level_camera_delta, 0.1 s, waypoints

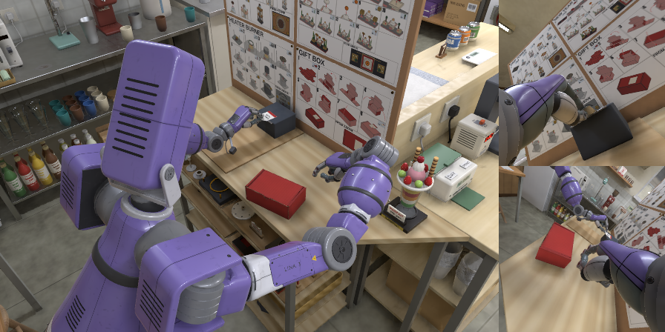R 204 827 847, -6 100 7, -62 -9 78, 0, tips 32 78 94, 29 110 121, 5 40 64, -10 38 58. L -10 855 1259, 68 46 57, -35 89 -30, 0, tips 15 -42 123, 17 -53 125, 6 -45 63, -10 -43 56. Base. Camera 1800, -4 66 75, 100 6 0

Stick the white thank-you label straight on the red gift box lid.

R499500499t500500500i500500500m500500500r500500501 L493480495500500500500t501492497i502510496m500500500r500500500 B500500500
